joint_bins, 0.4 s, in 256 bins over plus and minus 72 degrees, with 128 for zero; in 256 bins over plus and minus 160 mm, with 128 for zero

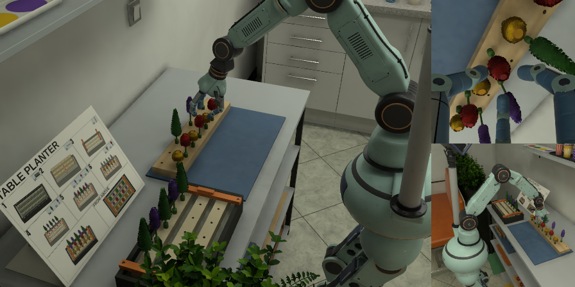R joints 5 29 100 12 27 -15, 585 -27 145, 34 6 -94, 94 1 34, 42, tips 0 -29 147, 25 14 147, -25 14 147. Torso joints 309. Base. Camera 80 1215 981, 28 -76 -59, -94 -34 0

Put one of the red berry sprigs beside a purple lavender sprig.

128 136 128 133 119 124 75 128 128 128 128 128 128 128 128 128 128 128 128 128
